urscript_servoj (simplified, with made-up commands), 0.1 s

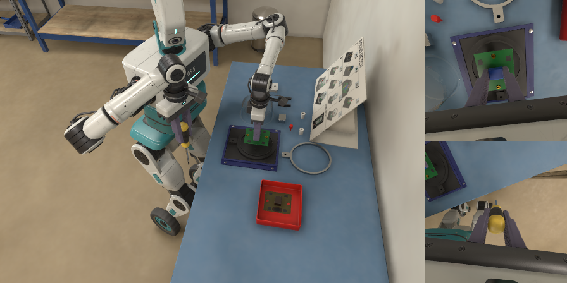R joints 137 59 -93 112 -52 114 -113, 320 -270 288, 0 1 -100, -11 -99 -1, 29. L joints 110 17 -103 96 -72 81 -82, 431 29 84, 0 0 -100, 38 -92 0, 31. Torso joints 322. Base. Camera 829 -788 1057, -40 53 -75, 82 56 -5
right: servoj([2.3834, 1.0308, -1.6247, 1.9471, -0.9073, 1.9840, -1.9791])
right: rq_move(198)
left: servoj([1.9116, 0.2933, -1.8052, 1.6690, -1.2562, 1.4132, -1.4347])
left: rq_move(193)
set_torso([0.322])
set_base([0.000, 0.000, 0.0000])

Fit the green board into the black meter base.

right: rq_move(255)
left: servoj([1.9035, 0.2931, -1.8104, 1.6720, -1.2651, 1.4050, -1.4322])
left: rq_move(255)
set_base([0.000, 0.000, 0.0001])
